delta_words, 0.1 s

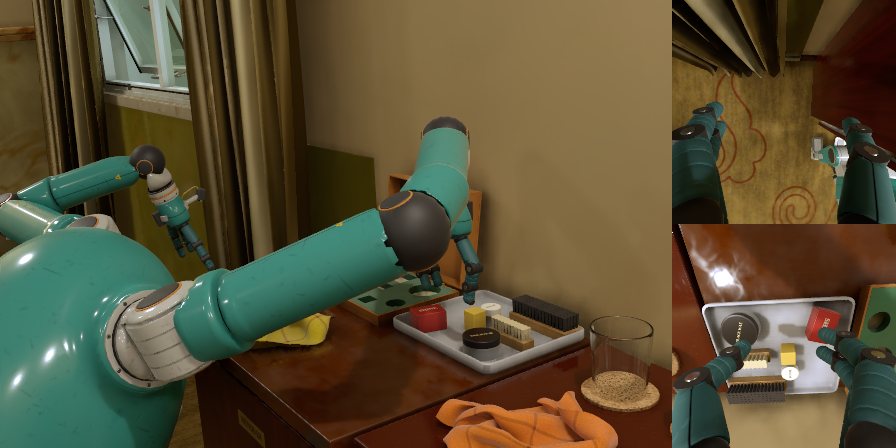R 150 424 1148, 0 100 1, -52 -1 86, 74, tips 0 -46 145, 12 45 146, -12 44 146. L -339 479 1594, 29 94 17, 50 0 -86, 126, tips 0 75 145, 12 -74 147, -12 -74 147. Base. Camera 520, -2 26 97, 100 7 0

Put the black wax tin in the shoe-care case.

R right 18 down 6 near 28 tipaway 0 open 1t500500500i500500500m500500500 L right 0 tipaway 0 B500500500
